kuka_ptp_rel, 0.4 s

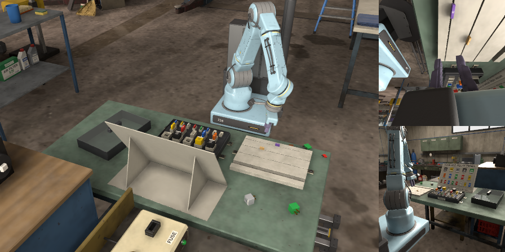R joints -40 21 -2 118 -25 54 -74, 398 232 95, 3 -16 -99, 96 27 -1, 26. Torso joints 488. Base. Camera 1688 454 941, -76 -34 -56, -41 91 -1

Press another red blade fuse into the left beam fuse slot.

PTP_REL {A1 -13.60, A2 7.58, A3 -1.19, A4 -9.79, A5 -9.53, A6 11.21, A7 8.85}
